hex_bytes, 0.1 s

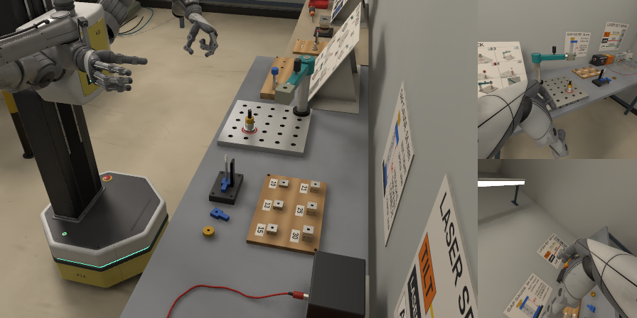R -248 431 946, 99 3 -11, -11 -8 -99, 104, tips 9 -10 133, 25 112 135, 7 113 135, -11 113 131. L -139 596 1407, -22 81 -54, -92 0 39, 28, tips 15 -20 122, 17 -82 123, 7 -47 80, -11 -44 71. Base. Camera 1621, 0 60 80, 100 0 0

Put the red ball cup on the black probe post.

8027FF7FB8008008000008008008008008008008008008008008008008018047FE800800800BA180080080080080080080080080080080080076E800800
